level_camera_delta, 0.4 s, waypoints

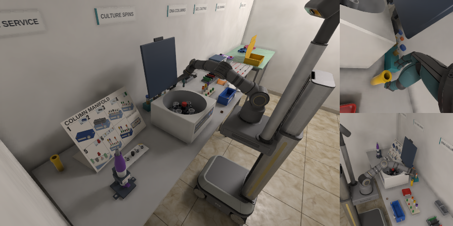R 109 627 1176, 0 100 0, -98 0 -21, 51, tips 12 8 105, 17 71 106, 3 71 105. Base. Camera 1517, 3 60 80, 100 -5 0

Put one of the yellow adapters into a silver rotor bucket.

R500519499500501500494t501507500i500496500m500498500 B500500500
